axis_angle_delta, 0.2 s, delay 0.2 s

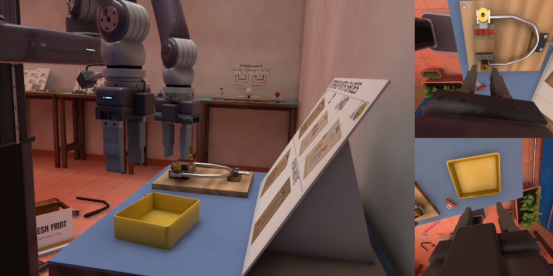R 452 -248 118, 0 0 -100, 0 -100 0, 56. L 445 -16 84, -2 1 -100, 100 -9 -2, 32. Base. Camera 764 -759 267, -31 93 -18, 95 32 3

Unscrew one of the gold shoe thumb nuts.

right position: -0.1 0.1 0.1; rotation: -0.62 -0.78 -0.05 0.3
left position: 0.0 0.0 -0.4; rotation: -0.27 -0.31 -0.91 1.2
base: 0.0 0.0 0.0
